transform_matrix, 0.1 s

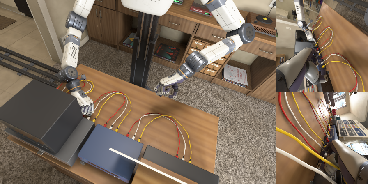R 598 -126 828, 54 4 -84, 9 99 11, 1, tips 18 34 108, 18 56 109, 7 45 63, -10 43 56, -22 42 51. L 436 243 963, 52 14 -84, -11 99 10, 18, tips 16 -24 107, 17 -70 108, 6 -44 75, -10 -40 66, -22 -39 59. Camera 916 187 1572, -60 -10 -79, -30 95 10
right matrix: -0.840 0.086 0.536 0.598 0.130 0.991 0.044 -0.126 -0.527 0.107 -0.843 0.828; gripper: 0.001; thumb: 0.018 0.034 0.108; index: 0.018 0.056 0.109; middle: 0.007 0.045 0.063; ring: -0.010 0.043 0.056; little: -0.022 0.042 0.051
left matrix: -0.847 -0.108 0.520 0.436 -0.037 0.989 0.145 0.243 -0.530 0.104 -0.842 0.963; gripper: 0.018; thumb: 0.016 -0.024 0.107; index: 0.017 -0.070 0.108; middle: 0.006 -0.044 0.075; ring: -0.010 -0.040 0.066; little: -0.022 -0.039 0.059

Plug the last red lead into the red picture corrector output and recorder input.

right matrix: -0.839 0.088 0.537 0.597 0.131 0.990 0.042 -0.127 -0.528 0.106 -0.843 0.828; gripper: 0.000; thumb: 0.019 0.044 0.102; index: 0.020 0.049 0.103; middle: 0.007 0.044 0.067; ring: -0.011 0.043 0.059; little: -0.021 0.040 0.053
left matrix: -0.848 -0.107 0.519 0.437 -0.037 0.989 0.145 0.243 -0.529 0.104 -0.842 0.963; thumb: 0.016 -0.023 0.107; middle: 0.006 -0.044 0.074; little: -0.021 -0.039 0.059
